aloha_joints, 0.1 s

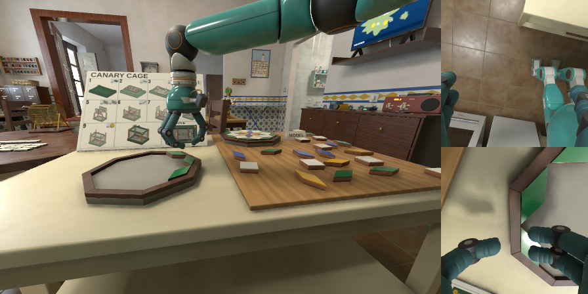R joints 117 45 -85 77 97 -82 -58, 590 -75 44, 1 1 -100, -44 90 0, 27, tips 0 -23 130, 12 22 131, -12 22 131. L joints 145 119 -77 131 -53 112 -40, 289 357 268, 0 -1 -100, 0 -100 1, 126, tips 0 75 145, 12 -74 147, -12 -74 147. Torso joints 367. Base. Head -19 16. Camera 181 -30 156, 91 -31 -27, -32 -95 0
[2.534, 2.072, -1.342, 2.280, -0.921, 1.963, -0.700, 1.00, 0.000, 0.075, 0.145, 0.012, -0.074, 0.147, -0.012, -0.074, 0.147, 2.048, 0.782, -1.481, 1.351, 1.696, -1.425, -1.017, 0.22, 0.000, -0.023, 0.130, 0.012, 0.022, 0.131, -0.012, 0.022, 0.131, 0.367, 0.000, 0.000, 0.000, -0.325, 0.278]

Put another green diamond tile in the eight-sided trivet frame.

[2.535, 2.072, -1.341, 2.280, -0.920, 1.964, -0.699, 1.00, 0.000, 0.075, 0.145, 0.012, -0.074, 0.147, -0.012, -0.074, 0.147, 2.022, 0.941, -1.478, 1.545, 1.691, -1.410, -1.037, 0.22, 0.000, -0.023, 0.130, 0.012, 0.022, 0.131, -0.012, 0.022, 0.131, 0.367, 0.000, 0.000, 0.000, -0.323, 0.278]
